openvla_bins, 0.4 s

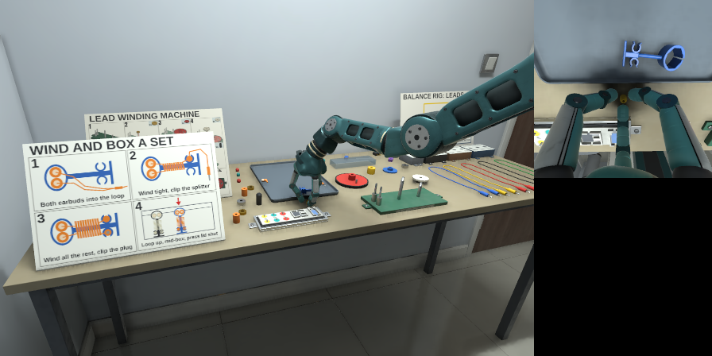R 130 67 977, -1 92 40, 97 11 -23, 20, tips 0 -18 152, 16 9 152, -16 9 152. Base. Camera 468, 1 -92 -40

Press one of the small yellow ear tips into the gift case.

128 130 129 127 128 127 36 128 128 128 128 128 128 128 128 128 128 128 128
